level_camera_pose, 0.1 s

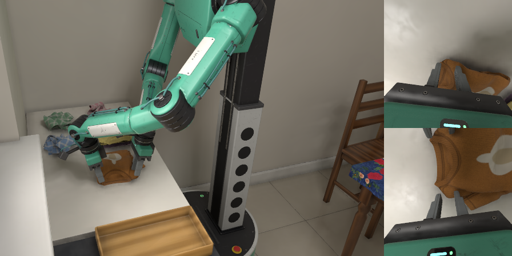R -154 817 1125, -20 98 -7, -39 -1 92, 27. L -278 822 1081, 21 98 7, -38 1 93, 31. Base. Camera 1633, 3 49 87, 100 -7 0
R461704531480598493461499592027 L430705520521598507462501593031 B500500500

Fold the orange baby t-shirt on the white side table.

L430705520520598507462501593031
